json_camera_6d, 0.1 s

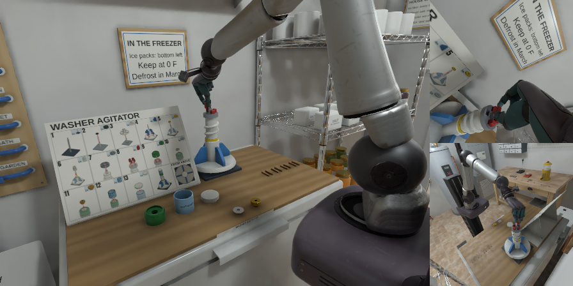R -34 -150 888, 20 73 65, -55 -47 70, 2, tips 15 34 124, 16 58 125, 7 45 63, -11 43 56, -22 42 51. Base. Camera 432, -4 -94 -33
{"arm": {"position": [-0.034, -0.150, 0.888], "rotation": [-0.813, 0.494, -0.307, -0.546, -0.467, 0.695], "gripper": 0.002, "thumb": [0.015, 0.034, 0.124], "index": [0.016, 0.058, 0.125], "middle": [0.007, 0.045, 0.063], "ring": [-0.011, 0.043, 0.056], "little": [-0.022, 0.042, 0.051]}, "base": [0.000, 0.000, 0.000]}

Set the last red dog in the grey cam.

{"arm": {"position": [-0.034, -0.142, 0.893], "rotation": [-0.816, 0.489, -0.309, -0.546, -0.477, 0.688], "gripper": 0.000, "thumb": [0.017, 0.051, 0.118], "index": [0.019, 0.041, 0.119], "middle": [0.007, 0.045, 0.063], "ring": [-0.011, 0.043, 0.056], "little": [-0.021, 0.041, 0.051]}, "base": [0.000, 0.000, 0.000]}
